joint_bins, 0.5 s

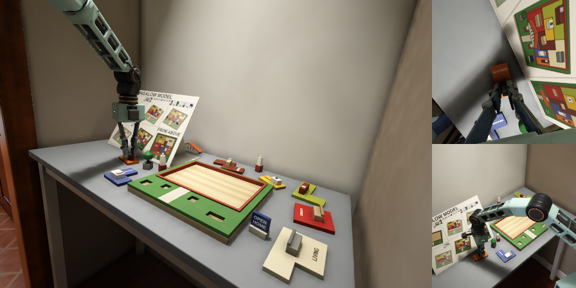R joints -41 51 -4 75 4 54 124, 505 378 39, 1 0 -100, 100 5 1, 15. Torso joints 338. Base. Camera 255 -361 283, 66 71 -24, 74 -66 10

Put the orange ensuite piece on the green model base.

130 117 128 128 127 138 122 0 128 128 128 128
